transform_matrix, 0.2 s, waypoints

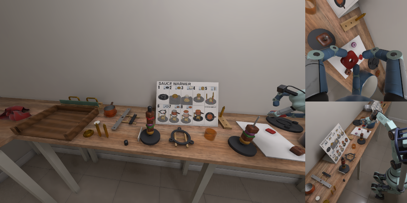R 482 -343 227, 64 -6 -76, 30 -90 32, 40, tips 0 -31 133, 21 12 131, -24 14 133. Base. Camera 100 210 478, 88 0 -47, 0 -100 0
matrix: 0.708 0.296 0.641 0.482 0.434 -0.899 -0.064 -0.343 0.557 0.324 -0.764 0.227; gripper: 0.040; thumb: 0.000 -0.031 0.133; index: 0.021 0.012 0.131; middle: -0.024 0.014 0.133
base: 0.000 0.000 0.000

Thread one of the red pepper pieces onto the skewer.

matrix: 0.719 0.285 0.633 0.462 0.420 -0.905 -0.070 -0.306 0.553 0.317 -0.771 0.235; gripper: 0.036; thumb: 0.000 -0.030 0.133; middle: -0.022 0.011 0.132
